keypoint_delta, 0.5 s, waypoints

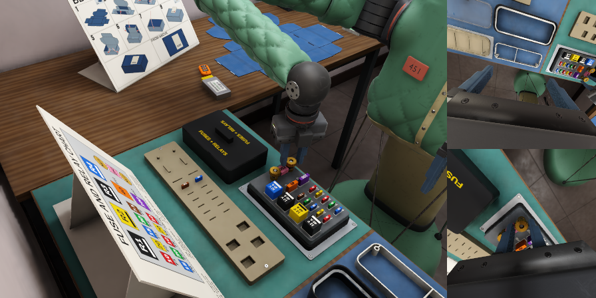R 181 614 640, 0 100 0, 98 0 18, 29. L 356 407 329, 0 100 0, -62 0 79, 110. Camera 686, 2 68 74, 100 -3 0

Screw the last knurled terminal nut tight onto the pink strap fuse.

R500500500511499524488500475 L500500500
